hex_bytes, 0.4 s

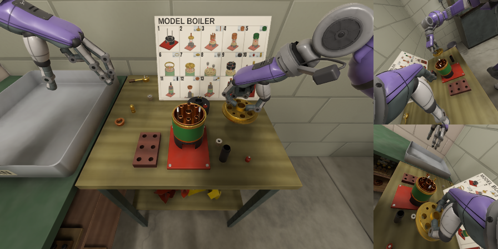R 144 275 307, 0 100 0, -88 0 48, 10, tips 18 29 107, 18 64 109, 6 45 64, -10 42 56. L -224 179 286, 0 100 0, -97 0 -26, 96, tips 15 10 124, 24 -102 126, 6 -104 126, -10 -40 66. Base. Head 0 48. Camera 412, 0 74 67, 100 0 0

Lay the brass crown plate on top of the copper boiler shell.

964A2C6A57F8801B8BFFF800800800800800800800800800800800800800800800800800800002800800800800800800800800800800800800800800800800800
